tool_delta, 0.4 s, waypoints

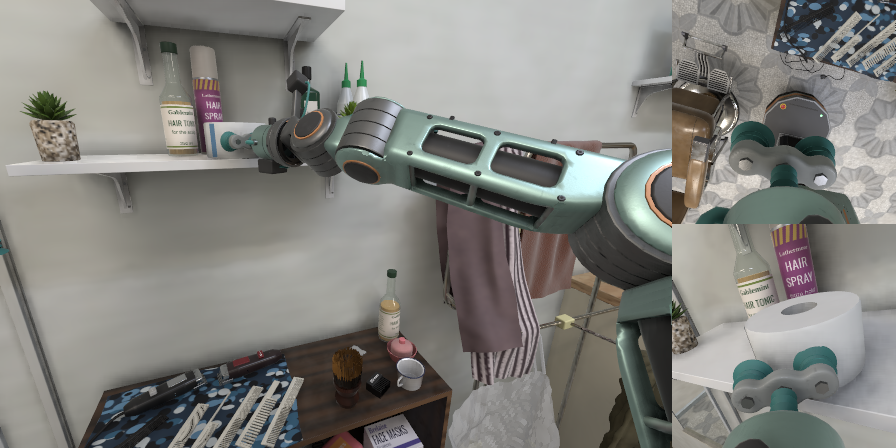R -161 13 535, -76 0 65, 65 0 76, 0. L -404 127 298, 0 100 0, 94 0 34, 40. Camera 1496, 0 29 96, 100 0 0

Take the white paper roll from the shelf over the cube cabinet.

R519482460503500500500
